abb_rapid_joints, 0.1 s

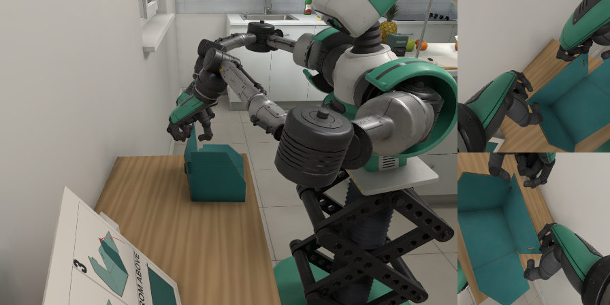R joints 109 53 -93 116 83 -70 31, 480 -112 133, -16 -13 -98, 81 55 -21, 28, tips 16 17 106, 16 77 107, 6 43 74, -10 40 66, -21 39 60. L joints 106 41 -84 114 71 -81 62, 493 45 163, -12 0 -99, -97 23 12, 19, tips 17 -23 107, 17 -70 107, 7 -44 74, -10 -40 66, -21 -39 60. Torso joints 191. Base. Camera 453 824 555, -6 -88 -48, -100 6 1
T_ROB_R: MoveAbsJ [109.5,52.8,-92.5,116.0,83.3,-70.3,31.0], vmax, fine, tool0;
T_ROB_R: g_MoveTo 27.6;
T_ROB_R: Set_thumb [16.3,17.2,106.5];
T_ROB_R: Set_index [16.1,76.6,107.4];
T_ROB_R: Set_middle [5.9,43.2,74.1];
T_ROB_R: Set_ring [-10.1,40.3,65.9];
T_ROB_R: Set_little [-21.0,38.8,59.8];
T_ROB_L: MoveAbsJ [105.7,40.6,-84.2,114.5,71.3,-80.7,62.0], vmax, fine, tool0;
T_ROB_L: g_MoveTo 19.0;
T_ROB_L: Set_thumb [17.2,-23.1,106.6];
T_ROB_L: Set_index [17.3,-70.3,107.5];
T_ROB_L: Set_middle [6.6,-44.0,74.2];
T_ROB_L: Set_ring [-9.7,-40.2,65.9];
T_ROB_L: Set_little [-21.1,-39.3,59.6];
Set_torso [191.4];
Set_base [0.0,0.0,0.0];

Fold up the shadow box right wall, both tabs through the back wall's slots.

T_ROB_R: MoveAbsJ [109.0,52.4,-93.0,115.7,83.4,-70.4,30.7], vmax, fine, tool0;
T_ROB_R: g_MoveTo 28.6;
T_ROB_R: Set_thumb [16.1,17.1,107.0];
T_ROB_R: Set_index [16.0,76.3,107.0];
T_ROB_R: Set_middle [6.3,44.8,78.9];
T_ROB_R: Set_ring [-10.2,40.7,66.0];
T_ROB_R: Set_little [-20.7,38.7,59.8];
T_ROB_L: MoveAbsJ [106.4,37.0,-84.9,112.0,69.6,-86.0,71.6], vmax, fine, tool0;
T_ROB_L: g_MoveTo 19.2;
T_ROB_L: Set_thumb [17.1,-22.7,106.3];
T_ROB_L: Set_index [17.1,-70.1,107.3];
T_ROB_L: Set_middle [6.6,-44.0,74.4];
T_ROB_L: Set_ring [-9.8,-39.8,65.4];
T_ROB_L: Set_little [-20.9,-39.3,59.6];
